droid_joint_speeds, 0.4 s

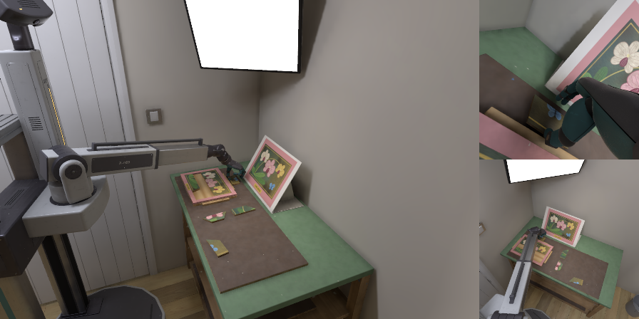R joints -34 77 277 -21 -45 36, 771 441 35, 0 0 -100, 99 15 0, 59, tips 15 10 122, 24 85 123, 6 85 122, -9 31 78, -18 32 70. Torso joints 706. Base. Camera 491 -1055 868, 18 89 -42, 98 -20 0

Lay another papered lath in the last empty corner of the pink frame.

[0.02, 0.01, 0.026, 0.01, 0.00, -0.02, 0.36, 0.000, 0.000, 0.000, 0.000, 0.000, 0.000, 0.000, 0.000, 0.000, 0.000, 0.000, 0.000, 0.000, 0.000, 0.000, 0.000, 0.000, 0.000, 0.000]
